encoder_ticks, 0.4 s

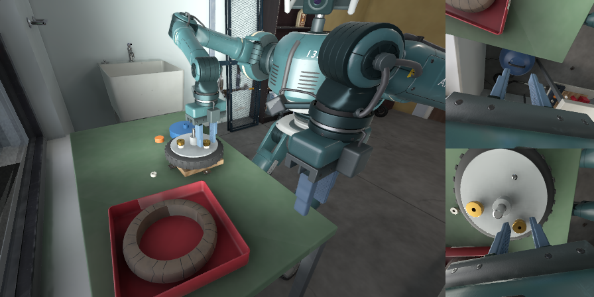R joints 110 22 -111 101 -74 75 165, 432 -59 86, 0 -1 -100, -100 3 0, 36. L joints 99 52 -84 84 94 -104 -63, 508 319 173, -1 1 -100, -99 10 1, 36. Torso joints 322. Base. Camera 781 415 412, -57 -64 -52, -76 65 3
3299,2298,783,3195,1208,2897,3924,36,3171,2639,1091,3008,3119,867,1337,36,322,0,0,2048

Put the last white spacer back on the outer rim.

3322,2305,805,3186,1234,2928,3894,32,3171,2639,1091,3008,3119,867,1337,36,322,0,0,2048
